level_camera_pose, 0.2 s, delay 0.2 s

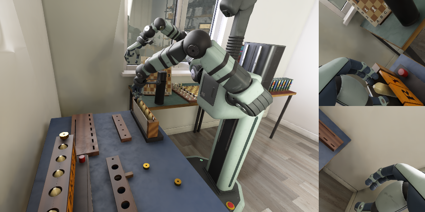R -149 172 1011, 1 100 0, -97 1 -24, 33, tips 13 16 105, 20 62 106, 6 62 105, -8 33 56. L -82 347 840, 0 100 -1, 36 -1 -93, 32, tips 12 -16 105, 20 -62 105, 5 -61 105, -8 -34 55. Base. Camera 463, 4 41 91, 99 -10 0
R463543503501600500403501476033t500500500i500500500m500500500r500500500 L479587460500600499536499407032t500500500i500500500m500500500r500500500 B500500500

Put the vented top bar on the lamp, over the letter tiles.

L480579455500600499540499408033t500501500i501500500m500499500r500500501
